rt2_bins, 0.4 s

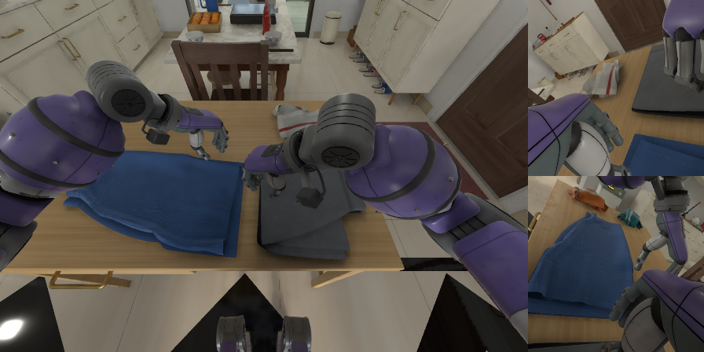R 393 1 869, 0 0 -100, 51 86 0, 29, tips 15 25 124, 21 69 126, 4 69 125, -12 70 122. L 507 129 870, 1 0 -100, -69 73 0, 26, tips 15 -26 125, 21 -68 126, 4 -68 125, -12 -68 122. Base. Head 0 54. Camera 182 0 1216, 58 0 -81, 0 -100 0

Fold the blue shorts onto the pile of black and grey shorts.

0 112 155 120 127 127 163 140 128 124 128 128 132 128 128 132 128 128 132 128 126 122 119 128 129 78 153 128 131 128 128 124 128 128 125 128 128 124 128 128 128 128 128 128
